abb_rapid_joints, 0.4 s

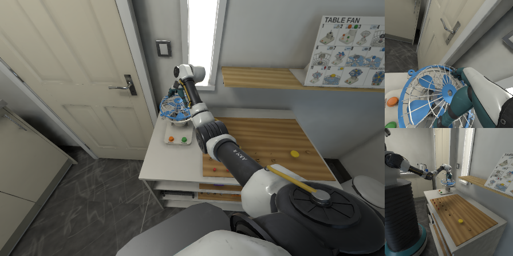R joints 57 8 58 23 -81 -23, 685 -248 218, -1 6 -100, 93 37 1, 96, tips 15 -19 119, 22 114 120, 4 114 122, -13 113 118, -28 104 103. Torso joints 385. Base. Head -26 47. Camera 73 -39 705, 60 -30 -74, -44 -90 1
MoveAbsJ [56.6,7.7,58.1,23.2,-80.7,-22.6], vmax, fine, tool0;
g_MoveTo 96.0;
Set_thumb [15.5,-18.9,119.4];
Set_index [21.6,113.8,120.2];
Set_middle [4.0,113.8,122.2];
Set_ring [-12.8,113.0,118.0];
Set_little [-27.7,103.8,102.6];
Set_torso [384.5];
Set_base [0.0,0.0,0.0];
Set_head [-26.1,47.1];

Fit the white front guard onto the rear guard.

MoveAbsJ [55.0,7.4,57.8,22.8,-78.3,-22.8], vmax, fine, tool0;
Set_thumb [14.5,-8.9,121.4];
Set_index [20.4,100.3,124.1];
Set_middle [4.9,105.9,123.2];
Set_ring [-12.8,111.0,119.0];
Set_base [0.1,0.2,0.0];
